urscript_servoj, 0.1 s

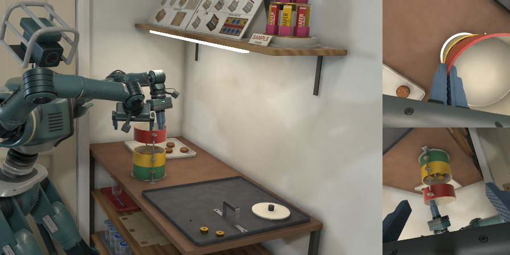R joints -51 146 60 101 -17 55 111, 399 -10 290, -22 68 -70, -95 -30 0, 110. L joints 103 80 -88 118 -83 91 10, 399 344 203, 17 -9 -98, -47 -88 0, 2. Torso joints 367. Base. Camera 942 -1549 725, -21 94 -26, 97 23 5
servoj([-0.8972, 2.5454, 1.0541, 1.7714, -0.3020, 0.9680, 1.9381]) # right
rq_move(0) # right
servoj([1.7982, 1.3939, -1.5296, 2.0518, -1.4468, 1.5919, 0.1832]) # left
rq_move(250) # left
set_torso([0.367])
set_base([0.000, 0.000, 0.0000])

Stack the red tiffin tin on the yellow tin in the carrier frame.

servoj([-0.8967, 2.5449, 1.0537, 1.7723, -0.3023, 0.9678, 1.9380]) # right
servoj([1.7854, 1.4000, -1.5332, 2.0553, -1.4499, 1.5756, 0.1778]) # left
rq_move(255) # left
